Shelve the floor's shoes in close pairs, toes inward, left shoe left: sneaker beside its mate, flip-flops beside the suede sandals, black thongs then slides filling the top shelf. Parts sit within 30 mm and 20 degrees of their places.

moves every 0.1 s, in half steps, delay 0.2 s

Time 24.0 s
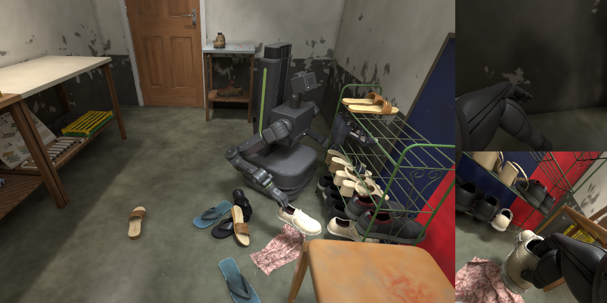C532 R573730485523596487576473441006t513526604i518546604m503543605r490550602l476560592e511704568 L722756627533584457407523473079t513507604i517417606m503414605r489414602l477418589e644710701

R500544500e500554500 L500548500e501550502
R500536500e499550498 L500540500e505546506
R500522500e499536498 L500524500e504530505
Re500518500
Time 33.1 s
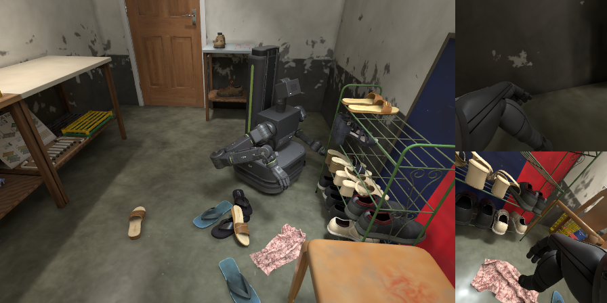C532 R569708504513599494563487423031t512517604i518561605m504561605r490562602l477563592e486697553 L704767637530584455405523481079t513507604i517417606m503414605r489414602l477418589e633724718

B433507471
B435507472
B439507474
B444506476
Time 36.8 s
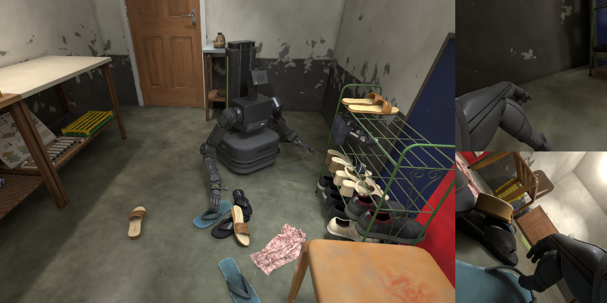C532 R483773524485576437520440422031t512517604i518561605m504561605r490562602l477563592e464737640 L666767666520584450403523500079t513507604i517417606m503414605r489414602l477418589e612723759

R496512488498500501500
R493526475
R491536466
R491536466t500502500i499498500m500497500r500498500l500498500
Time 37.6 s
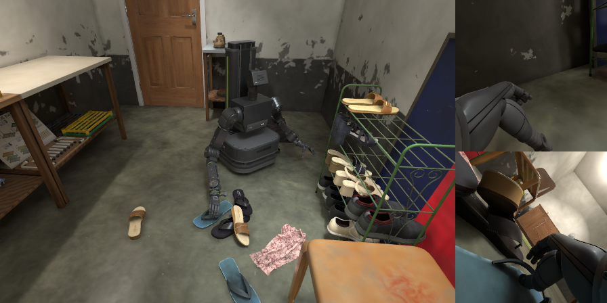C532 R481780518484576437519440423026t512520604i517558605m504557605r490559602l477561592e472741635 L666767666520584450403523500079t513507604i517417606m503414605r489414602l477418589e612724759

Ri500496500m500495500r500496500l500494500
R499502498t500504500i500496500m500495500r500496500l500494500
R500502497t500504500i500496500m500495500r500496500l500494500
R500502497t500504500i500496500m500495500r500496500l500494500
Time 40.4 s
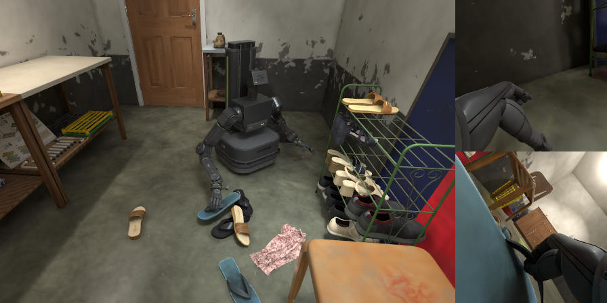C532 R487761514488576437521439423000t513538602i517545605m503546604r490544601l477544592e459731629 L666767666520584450403523500079t513507604i517417606m503414605r489414602l477418589e612723759

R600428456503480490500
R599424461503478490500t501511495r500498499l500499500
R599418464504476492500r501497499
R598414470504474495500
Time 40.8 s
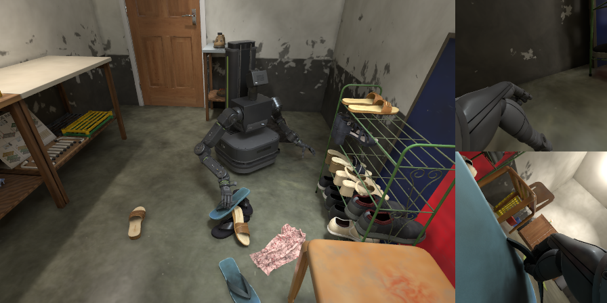C532 R504749506499577437525439425000t513538602i518545605m503546604r489543602l477544592e458724616 L666767666520584450403523500079t513507604i517417606m503414605r489414602l477418589e612724759

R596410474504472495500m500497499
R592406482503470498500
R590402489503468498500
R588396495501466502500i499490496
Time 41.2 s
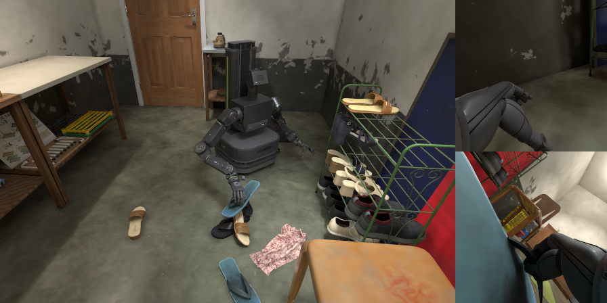C532 R522735501511579439534440428000t513538602i518545605m503546604r490543601l477543592e459715602 L666767666520584450403523500079t513507604i517417606m503414605r489414602l477418589e612724759

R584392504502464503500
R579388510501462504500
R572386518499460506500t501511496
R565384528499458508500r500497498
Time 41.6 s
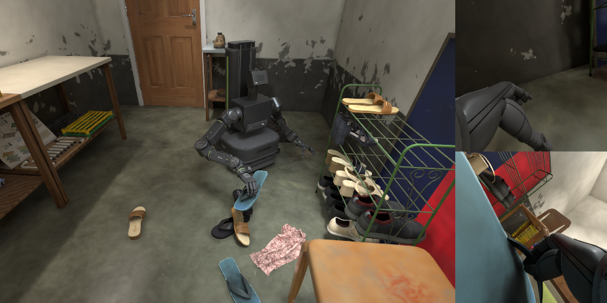C532 R537718501521580444549442435000t513538602i519544605m503545604r490542601l477543592e461704592 L666767666520584450403523500079t513507604i517417606m503414605r489414602l477418589e612724759

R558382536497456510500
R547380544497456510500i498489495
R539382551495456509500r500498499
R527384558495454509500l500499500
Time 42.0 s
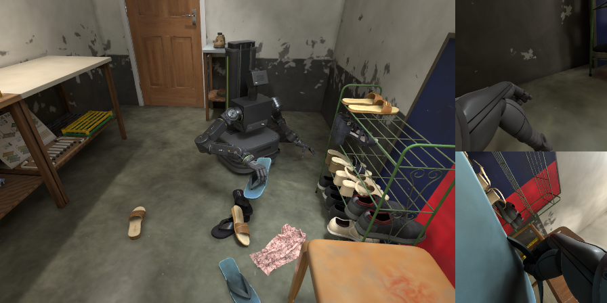C532 R549699506530581450566445449000t513538603i519544605m503545604r490542601l477543592e463692586 L666767666520584450403523500079t513507604i517417606m503414605r489414602l477418589e612724759

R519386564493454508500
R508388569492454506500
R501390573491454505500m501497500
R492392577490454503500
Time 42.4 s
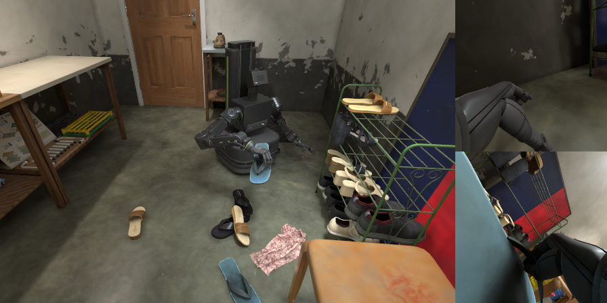C532 R553680516537582456580448471000t513538603i518544605m503545604r489542601l477542592e464685583 L666767666520584450403523500079t513507604i517417606m503414605r489414602l477418589e612724759

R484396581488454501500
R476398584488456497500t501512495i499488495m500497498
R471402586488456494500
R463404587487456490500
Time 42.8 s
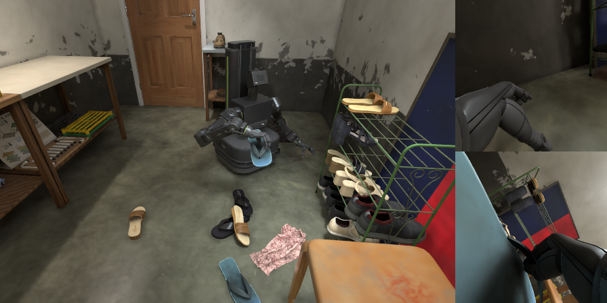C532 R552662530546580463586449496000t513538603i518544605m504544605r489542601l477542592e464680583 L666767666520584450403523500079t513507604i517417606m503414605r489414602l477418589e612724759

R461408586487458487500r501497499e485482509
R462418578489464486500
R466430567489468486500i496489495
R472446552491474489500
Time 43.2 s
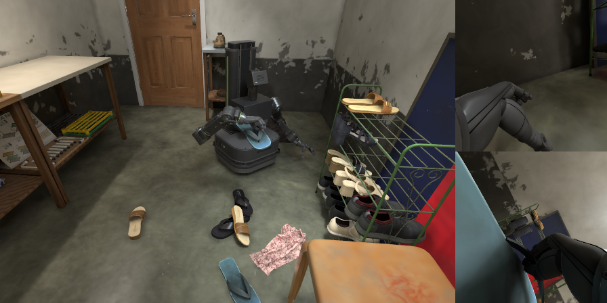C532 R546646545559575470581445521000t513538603i520543605m504544604r490542601l477542592e461677584 L666767666520584450403523500079t513507604i517417606m503414605r489414602l477418589e612723759

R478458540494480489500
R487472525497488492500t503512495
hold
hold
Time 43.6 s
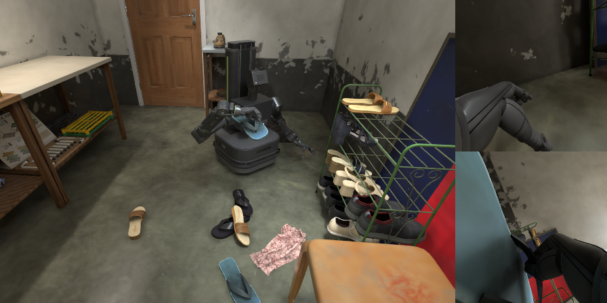C532 R541637554568569476573441535000t511538603i514544605m504544604r490540600l477542592e459676585 L666767666520584450403523500079t513507604i517417606m503414605r489414602l477418589e611723759

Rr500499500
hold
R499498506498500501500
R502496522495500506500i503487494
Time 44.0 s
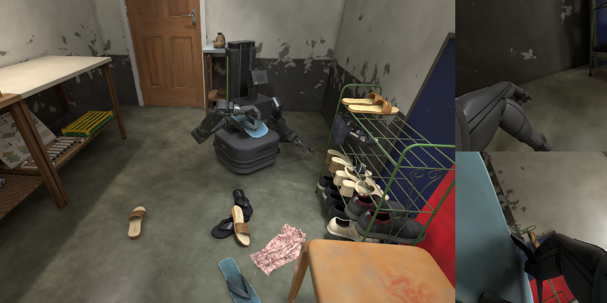C532 R541636555569568477571440537000t512538603i514544605m504544604r490540601l477542592e459676585 L666767666520584450403523500079t513507604i517417606m503414605r489414602l477418589e611723759

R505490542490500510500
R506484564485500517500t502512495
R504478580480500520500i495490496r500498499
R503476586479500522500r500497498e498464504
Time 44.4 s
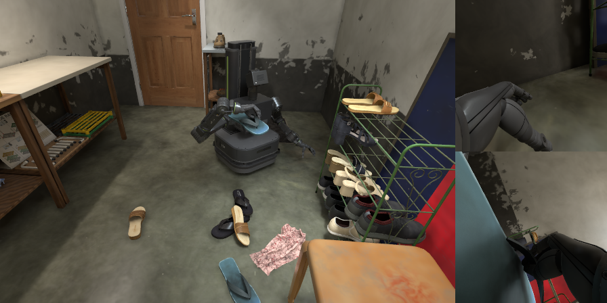C532 R541636559567570474573444539000t513537603i522541604m504544604r490541601l477542592e459675586 L666767666520584450403523500079t513507604i517417606m503414605r489414602l477418589e611723759

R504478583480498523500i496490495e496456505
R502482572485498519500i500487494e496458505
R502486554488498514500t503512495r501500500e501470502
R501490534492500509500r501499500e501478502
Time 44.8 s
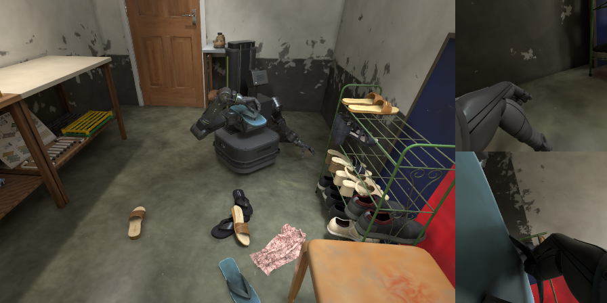C532 R542632573557574465580460545000t512538603i518543605m504543604r490540600l477542592e458669586 L666767666520584450403523500079t513507604i517417606m503414605r489414602l477418589e611723759

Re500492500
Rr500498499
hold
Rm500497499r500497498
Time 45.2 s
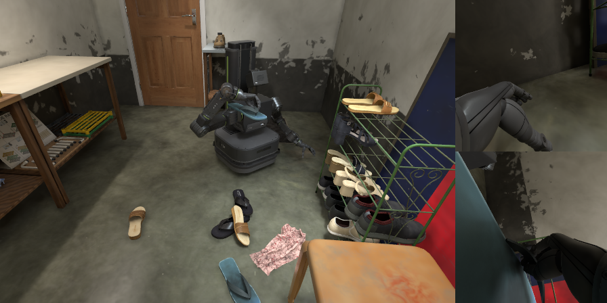C532 R542631578553575461582466547000t513537603i522541604m504543604r490541601l477542592e458665586 L666767666520584450403523500079t513507604i517417606m503414605r489414602l477418589e612724759

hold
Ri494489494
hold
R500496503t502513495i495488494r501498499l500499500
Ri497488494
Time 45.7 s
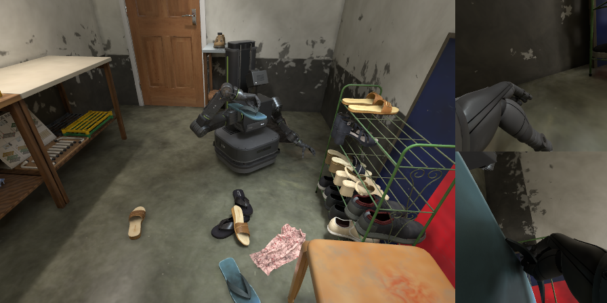C532 R542631578554575462582466547000t513537603i521541604m504543604r490540600l477542592e458665586 L666767666520584450403523500079t513507604i517417606m503414605r489414602l477418589e611723759

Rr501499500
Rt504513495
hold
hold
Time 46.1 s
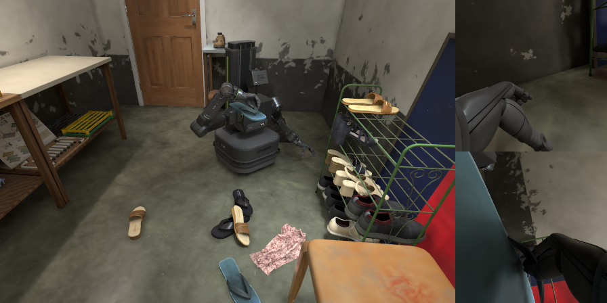C532 R542631578553575462582466547000t512537603i518542604m504543604r490540600l477541592e459665586 L666767666520584450403523500079t513507604i517417606m503414605r489414602l477418589e611723759

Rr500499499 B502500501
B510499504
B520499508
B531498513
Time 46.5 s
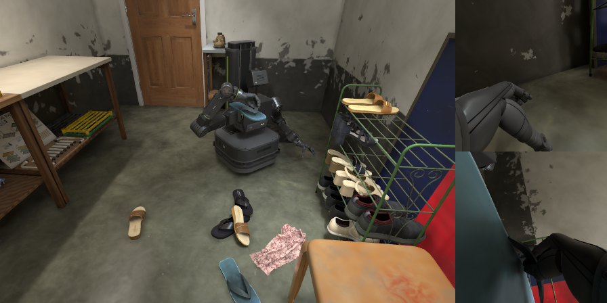C532 R542631578554575462581466547000t512537603i518542604m504543604r491540600l477541592e459665586 L666767666520584450403523500079t513507604i517417606m503414605r489414602l477418589e612723759

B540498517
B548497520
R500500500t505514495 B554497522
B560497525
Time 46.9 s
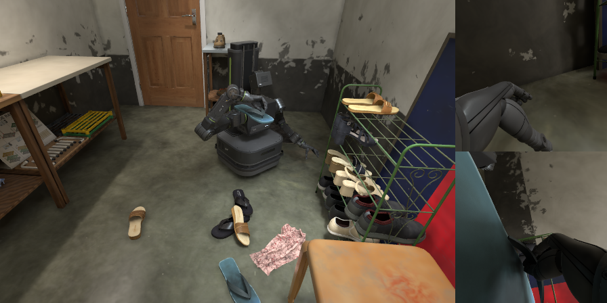C532 R552631568555575464580466550000t512537603i518542604m504543604r490541600l477541592e469665572 L673767660522584450403523496079t513507604i517417606m503414605r489414602l477418589e615723751

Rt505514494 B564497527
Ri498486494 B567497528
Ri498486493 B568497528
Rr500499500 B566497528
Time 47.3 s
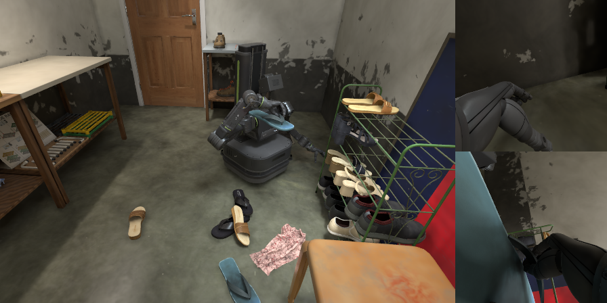C532 R574631547557575468576466556000t513537604i518543605m504543604r490541600l477541592e491665545 L688767647526584452403523489079t513507604i517417606m503414605r489414602l477418589e624723734

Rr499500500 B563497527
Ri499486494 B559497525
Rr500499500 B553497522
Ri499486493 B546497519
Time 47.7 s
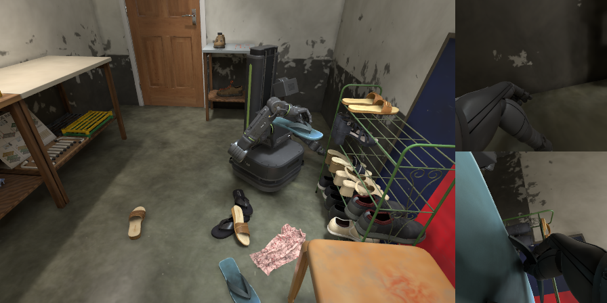C532 R601631525560575473571466562000t512537603i517543605m504543604r490541600l477541592e518665517 L706767635530584455405523481079t513507604i517417606m503414605r489414602l477418589e635723716

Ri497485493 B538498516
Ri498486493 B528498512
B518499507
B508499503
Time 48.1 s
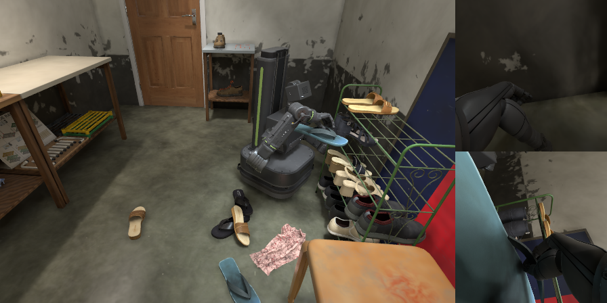C532 R622631511561575477567466566000t512537603i517543605m504542604r490540600l477541592e539665498 L719767627532584457406523475079t513507604i517417606m503414605r489414602l477418589e643723704

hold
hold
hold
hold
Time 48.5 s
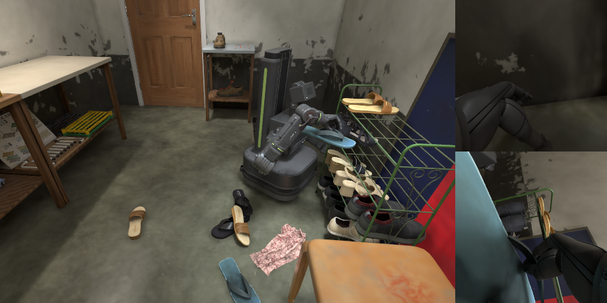C532 R626631508562575477566466567000t512537603i517543605m504542604r490540601l477541592e544665494 L723767626533584457406523474079t513507604i517417606m503414605r489414602l477418589e645723701

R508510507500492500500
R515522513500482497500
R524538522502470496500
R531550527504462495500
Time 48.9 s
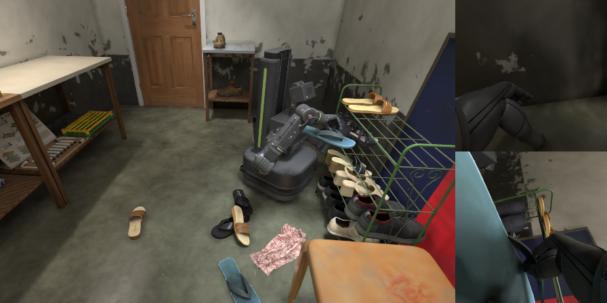C532 R627631509562575478565466568000t512537603i517543605m504542604r490540601l477541592e544665494 L723767626533584457406523474079t513507604i517417606m503414605r489414602l477418589e645723701

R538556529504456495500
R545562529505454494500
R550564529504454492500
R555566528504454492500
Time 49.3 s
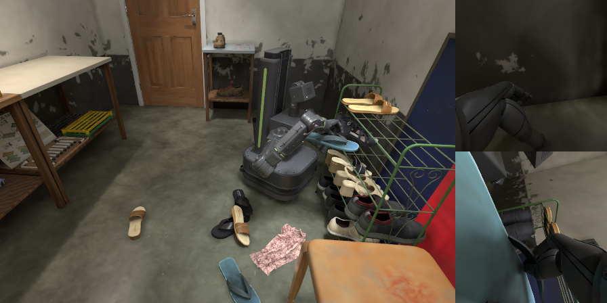C532 R632639513567574493549463579000t512537603i517543605m504542604r490540601l477541592e545669493 L723767626533584457406523474079t513507604i517417606m503414605r489414602l477418589e645723701

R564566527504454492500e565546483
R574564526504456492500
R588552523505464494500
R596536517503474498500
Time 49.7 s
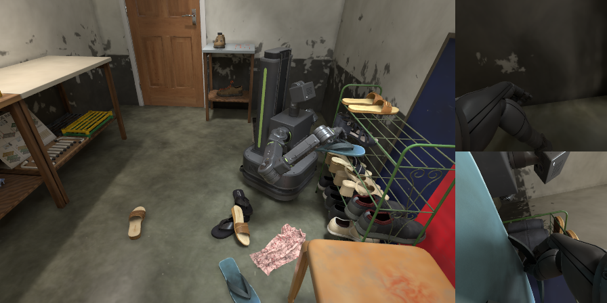C532 R642651519570570514523459588000t512537603i517543605m504542604r490540601l477541592e553677491 L723767626533584457406523474079t513507604i517417606m503414605r489414602l477418589e645723701

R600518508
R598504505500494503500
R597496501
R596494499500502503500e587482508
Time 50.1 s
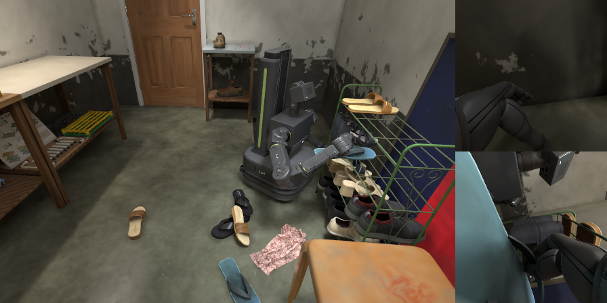C532 R658658522568568529506456590000t512537603i517543605m504542604r490540601l477541592e572683489 L723767626533584457406523474079t513507604i517417606m503414605r489414602l477418589e645723701

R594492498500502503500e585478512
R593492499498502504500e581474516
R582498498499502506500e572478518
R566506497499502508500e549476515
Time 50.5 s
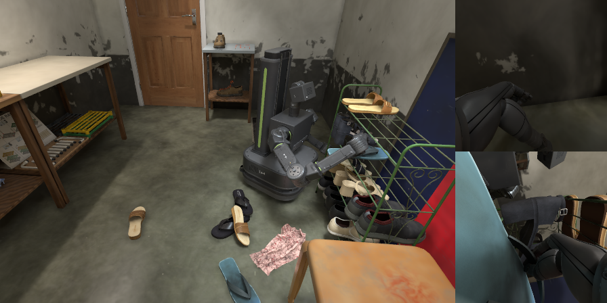C532 R675658522566569530506456590000t512537603i517543605m504542604r490540601l477541592e589681490 L723767626533584457406523474079t513507604i517417606m503414605r489414602l477418589e645723701

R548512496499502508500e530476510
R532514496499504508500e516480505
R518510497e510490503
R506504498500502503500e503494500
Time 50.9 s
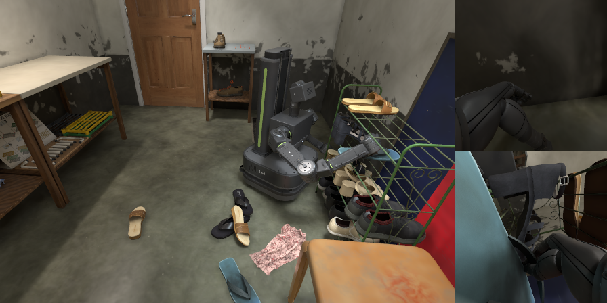C532 R688660522563572530507456590000t512537603i517543605m504542604r490540601l477541592e600677493 L723767626533584457406523474079t513507604i517417606m503414605r489414602l477418589e645723701

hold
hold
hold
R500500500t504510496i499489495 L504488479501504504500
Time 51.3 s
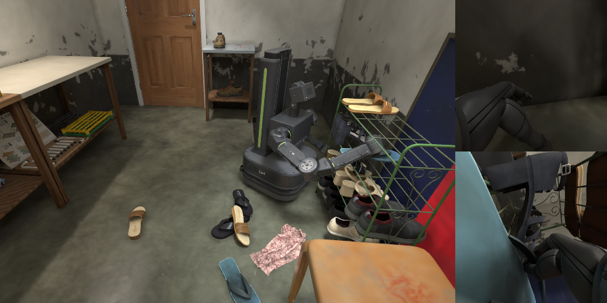C532 R690661522561573529509456590000t512538603i517543605m504542604r490540601l477541592e601675493 L723767626533584457406523474079t513507604i517417606m503414605r489414602l477418589e645724701

Rt501503499i500496499m500499500r500499500 L507476454503510510500
Rt500499500i501500500m500501500r500501500l500501500 L509458427505518516500
Rt500499500i501501500m500502500r500502500l500502500 L511444413506522521500e616492473
Rt500498500i500501499m500502500r500503500l500503500 L509434410506522524500e621488464
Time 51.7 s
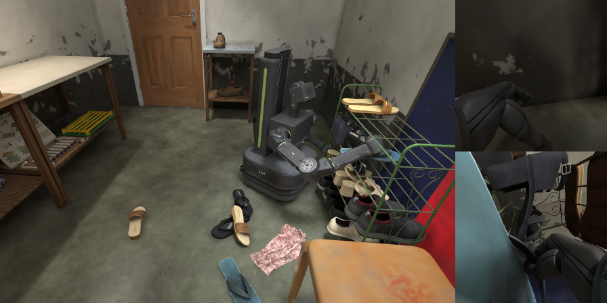C532 R690661522561573529510457590000t512537603i516543605m504542604r490541601l477541592e601675493 L723766622530585457405521476079t513507604i517417606m503414605r489414602l477418589e649724701

Rt500497500i500502499m500503500r500503500l500503500 L505432418506522524500
Rt500493501i500506500m500506501r500508500l500507500 L503438435505518519500
Rt501485502i500512501m500511501r500510501l500515500 L500450452504514515500
Rt501478502i500514501m500513501r500513501l500514500 L501468472
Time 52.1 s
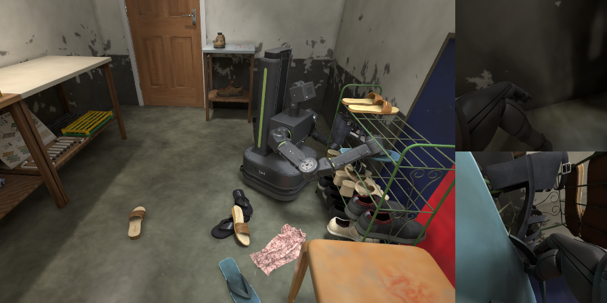C532 R690661522561574529510457590000t512536603i518545605m503545604r490543601l477544592e600675493 L724756607513589457401509488079t513507604i517417606m503414605r489414602l477418589e669723695

R494498499t502476501i500510500m500511500r500510501
R476498501t503475501r500508501l500507500 L500494497500502500500
R454496503t504476501 L500498500
R432494504t506479501
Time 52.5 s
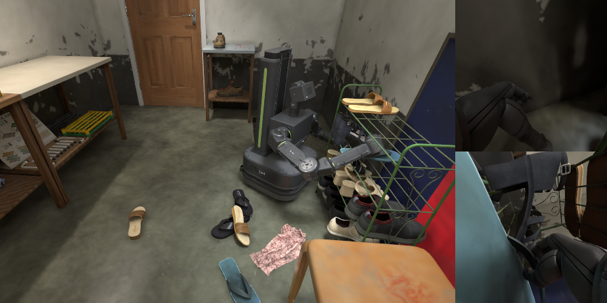C532 R690660522561573529509457590019t510528602i518559606m503558605r490557602l477559592e600674493 L724749601505591458400503494079t513507604i517417606m503414605r489414602l477418589e677723690

R418492505t509483501r500501500
R401492509t511488501
R385492511t512493501
R373492512t512497501e387510489
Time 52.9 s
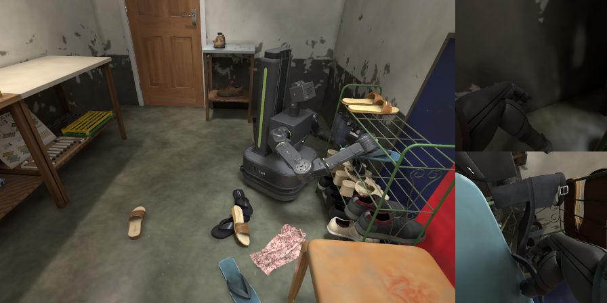C532 R680659523562573528509457590038t507510603i518561605m503561605r490561602l477563592e592676490 L724749601505591458400503495079t513507604i517417606m503414605r489414602l477418589e677723691

R367490512t511500501e380502495
R364484504505506504500t509502501e367494504
R366474497509512505500t506504501
R381452493512522509500t501506500
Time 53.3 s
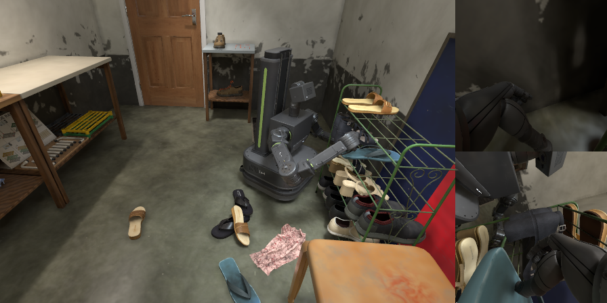C532 R660657524562573528510457590042t514507604i518561605m503561605r490561602l477563592e574677488 L724749601505591458400503495079t513507604i517417606m503414605r489414602l477418589e677723691

R400436494514528512500t495508500
R428430498514526512500t493507500
R451436505512520509500
R474458505506512505500
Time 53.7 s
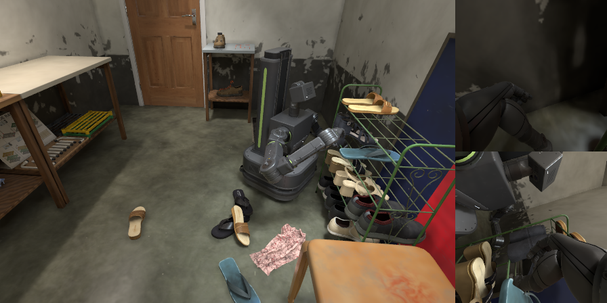C532 R639650523562574525522453585036t518513605i518561605m503561605r490561602l477563592e552674491 L724749601505591458400503495079t513507604i517417606m503414605r489414602l477418589e677723691

hold
hold
hold
hold
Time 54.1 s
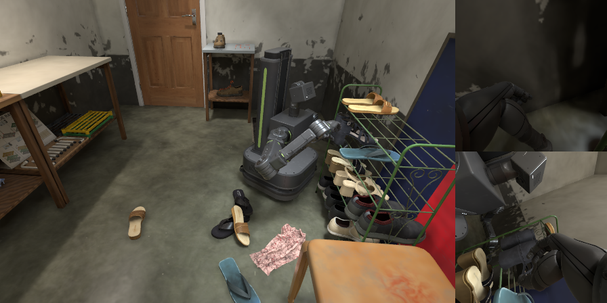C532 R633642524562575523532450580031t513517605i518561605m503561605r490561602l477563592e547671492 L724749601505591458400503495079t513507604i517417606m503414605r489414602l477418589e677723691

B498500499
B492500497
B483500494
B474501490
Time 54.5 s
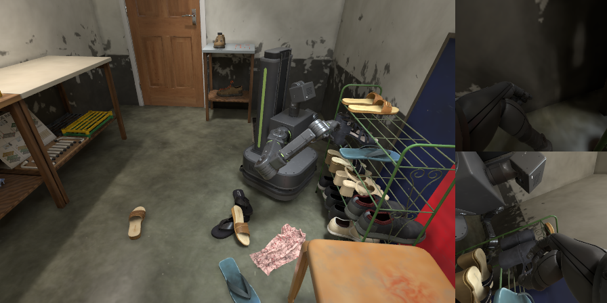C532 R632642524562575523532449580031t513517605i518561605m503561605r490561602l477563592e547671492 L724749601505591458400503495079t513507604i517417606m503414605r489414602l477418589e677723691

B466501486
B458502483
B451502481
B445502479
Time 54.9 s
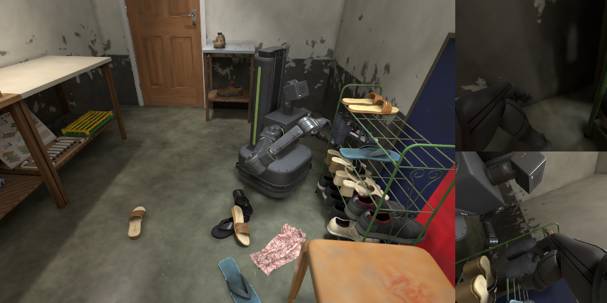C532 R620642531562575521535449579031t513517605i518561605m503561605r490561602l477563592e536671501 L714749605503591458400503499079t513507604i517417606m503414605r489414602l477418589e672723695

B440502477
B436503475
B433503473
B431503473
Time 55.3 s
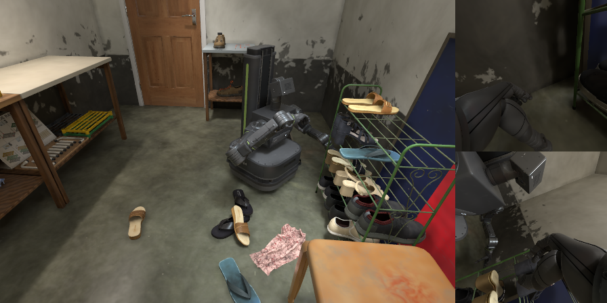C532 R596642547564575517540449577031t513517605i518561605m503561605r490561602l477563592e512671521 L696749615500591458400503505079t513507604i517417606m503414605r489414602l477418589e660723707

B430503473
B431504473
B433503473
B436503475
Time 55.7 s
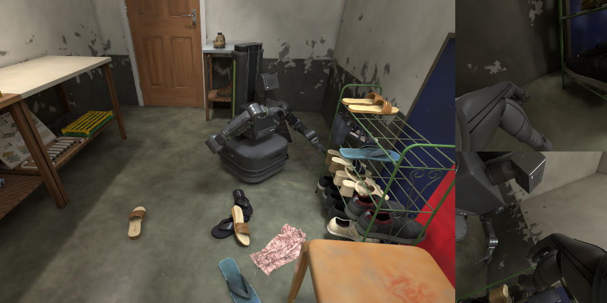C532 R569642569565575511546449573031t513517605i518561605m503561605r490561602l477563592e484671550 L674749628497591458401503514079t513507604i517417606m503414605r489414602l477418589e646723723

B439503476
B444502478
B450502480
B457502483
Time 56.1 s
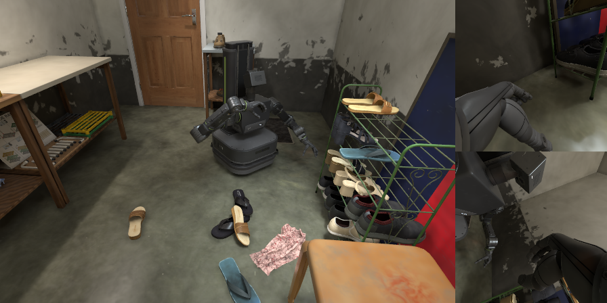C532 R546642590566575506551449569031t513517605i518561605m503561605r490561602l477563592e459671579 L655749642494591458402503521079t513507604i517417606m503414605r489414602l477418589e634723738

B465501486
B473500490
B481500493
B490501496
